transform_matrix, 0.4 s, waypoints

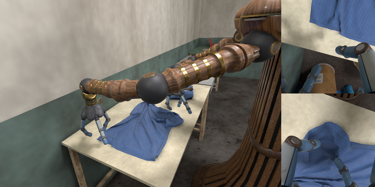R 471 -36 929, 0 0 -100, 53 85 0, 60, tips 0 -40 179, 146 0 157, 0 39 179, -144 0 159. L 806 443 947, 0 0 -100, -53 -85 0, 60, tips 0 39 179, 146 0 157, 0 -40 179, -143 0 160. Base. Camera 219 1002 1492, 42 -82 -39, -90 -43 -6
right matrix: -0.847 0.532 -0.002 0.471 0.532 0.847 -0.003 -0.036 0.000 -0.004 -1.000 0.929; gripper: 0.060; thumb: 0.000 -0.040 0.179; index: 0.146 0.000 0.157; middle: 0.000 0.039 0.179; ring: -0.144 0.000 0.159
left matrix: 0.851 -0.525 -0.003 0.806 -0.525 -0.851 -0.003 0.443 -0.001 0.005 -1.000 0.947; gripper: 0.060; thumb: 0.000 0.039 0.179; index: 0.146 0.000 0.157; middle: 0.000 -0.040 0.179; ring: -0.143 0.000 0.160
base: 0.000 0.000 0.000

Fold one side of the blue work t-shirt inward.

right matrix: -0.996 0.091 0.001 0.480 0.091 0.996 0.005 0.093 -0.001 0.005 -1.000 0.927; middle: 0.000 0.040 0.179; ring: -0.147 0.000 0.157
left matrix: 0.804 -0.594 0.004 0.827 -0.594 -0.804 -0.005 0.407 0.006 0.001 -1.000 0.918; thumb: 0.000 0.040 0.179; index: 0.145 0.000 0.158; ring: -0.147 0.000 0.156
